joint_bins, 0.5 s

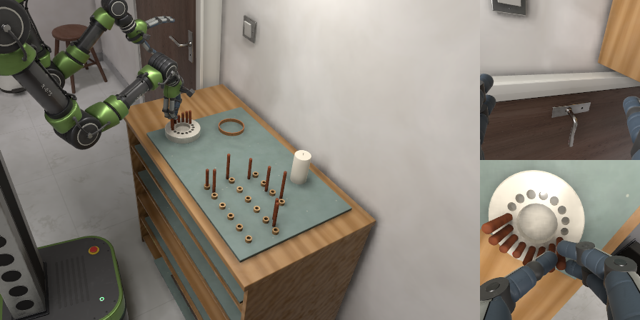R joints -30 16 92 13 -72 161, 538 69 972, -2 -1 -100, -66 -75 2, 3, tips 0 -11 145, 12 6 146, -12 11 147. L joints 12 2 132 0 -106 0, 576 327 1161, 91 19 -38, -37 -8 -93, 126, tips 0 75 145, 12 -74 147, -12 -74 147. Torso joints 731. Base. Camera 229 -1209 1825, 33 70 -63, 92 -37 6

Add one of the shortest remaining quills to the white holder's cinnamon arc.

128 128 128 128 128 128 27 128 124 128 128 135 129 128 133 128 128 128 128 128 128 128 255 128 128 128 128 128 128 128 128 128 128 128 128 128
